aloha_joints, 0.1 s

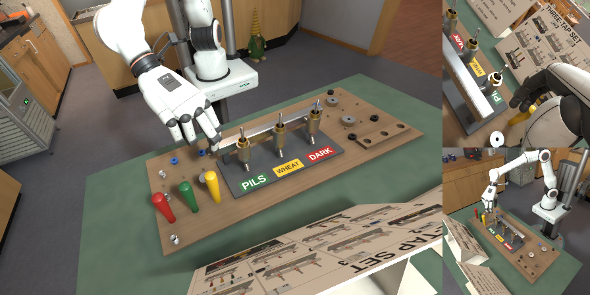R joints 35 16 100 27 61 -103, 603 -216 157, 2 1 -100, 89 46 2, 71, tips 21 19 176, 34 109 178, 9 114 178, -14 57 94, -30 56 85. Torso joints 462. Base. Camera 1019 -262 518, -69 16 -70, 36 92 -14
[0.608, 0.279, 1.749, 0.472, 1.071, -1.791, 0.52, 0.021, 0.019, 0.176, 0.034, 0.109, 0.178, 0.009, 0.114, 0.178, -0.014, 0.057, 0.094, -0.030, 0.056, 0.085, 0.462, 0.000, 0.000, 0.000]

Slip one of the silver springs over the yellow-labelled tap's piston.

[0.678, 0.340, 1.721, 0.461, 1.123, -1.910, 0.38, 0.021, 0.029, 0.176, 0.034, 0.097, 0.178, 0.009, 0.102, 0.178, -0.014, 0.057, 0.094, -0.030, 0.055, 0.084, 0.462, 0.000, 0.000, 0.000]
